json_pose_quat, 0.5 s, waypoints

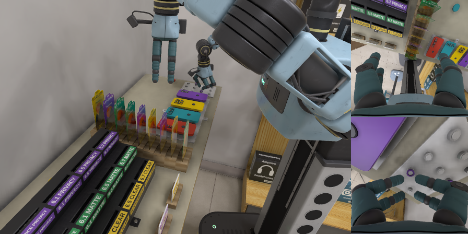R 220 -524 29, -15 -8 -99, 48 -87 0, 17, tips 19 -16 109, 19 17 109, -19 16 109, -19 -16 109. L 427 20 337, 0 0 -100, 0 -100 0, 112, tips 19 66 131, 19 -66 131, -19 -66 131, -19 66 131. Base. Camera 417 627 568, -4 -85 -53, -100 1 7
{"right": {"position": [0.220, -0.524, 0.029], "rotation": [0.020, 0.964, 0.250, -0.084], "gripper": 0.017, "thumb": [0.019, -0.016, 0.109], "index": [0.019, 0.017, 0.109], "middle": [-0.019, 0.016, 0.109], "ring": [-0.019, -0.016, 0.109]}, "left": {"position": [0.427, 0.020, 0.337], "rotation": [0.001, -1.000, 0.000, 0.001], "gripper": 0.112, "thumb": [0.019, 0.066, 0.131], "index": [0.019, -0.066, 0.131], "middle": [-0.019, -0.066, 0.131], "ring": [-0.019, 0.066, 0.131]}, "base": [0.000, 0.000, 0.000]}

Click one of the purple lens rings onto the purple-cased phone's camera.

{"right": {"position": [0.217, -0.528, 0.014], "rotation": [0.023, 0.964, 0.251, -0.085], "gripper": 0.018, "thumb": [0.019, -0.017, 0.108], "ring": [-0.019, -0.016, 0.108]}, "left": {"rotation": [0.000, -1.000, 0.000, 0.001]}}
